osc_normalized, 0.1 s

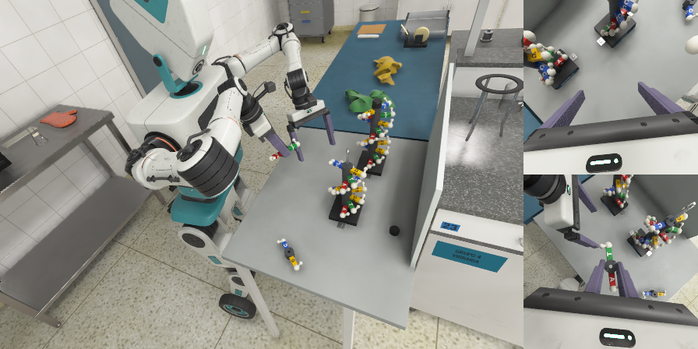R 331 8 222, 33 23 -92, 55 -84 -1, 28. L 405 145 110, 23 -23 -95, -71 -71 0, 128. Base. Camera 575 -639 780, -34 65 -68, 94 29 -20

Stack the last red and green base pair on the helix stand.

[0.112, -0.028, 0.066, -0.002, -0.003, -0.117, 0.69, 0.000, 0.000, 0.000, 0.000, 0.000, 0.000, -0.99, 0.000, 0.000, 0.000]
